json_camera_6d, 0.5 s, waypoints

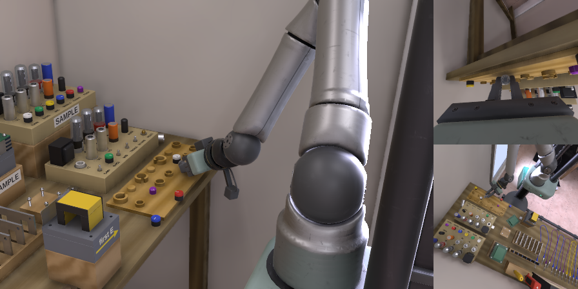R -66 52 1320, -53 21 82, -78 26 -57, 17. Camera 660, 3 -90 -44
{"arm": {"position": [-0.066, 0.052, 1.320], "rotation": [0.334, 0.942, -0.029, -0.780, 0.259, -0.570], "gripper": 0.017}}

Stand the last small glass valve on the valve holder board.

{"arm": {"position": [-0.066, 0.052, 1.320], "rotation": [0.339, 0.941, -0.027, -0.773, 0.262, -0.578], "gripper": 0.035}}
